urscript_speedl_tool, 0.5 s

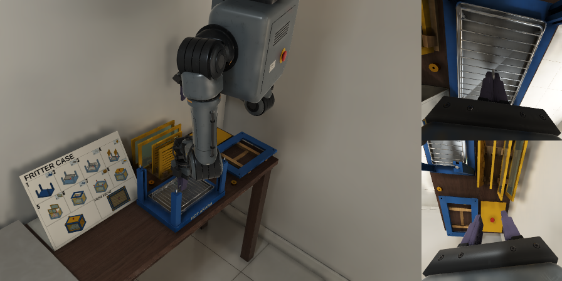R -36 876 1593, 0 100 0, -90 0 44, 42. L -36 1118 1276, 0 100 0, 75 0 -66, 4. Base. Camera 1195, 4 57 82, 100 -7 0

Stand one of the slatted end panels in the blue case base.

speedl(in_tool([0.000, 0.000, 0.000, 0.00, 0.00, 0.00]), a=5) # right
rq_move(142) # right
speedl(in_tool([0.000, 0.000, 0.003, 0.00, 0.00, 0.00]), a=5) # left
rq_move(167) # left
set_base([0.000, 0.000, 0.000])
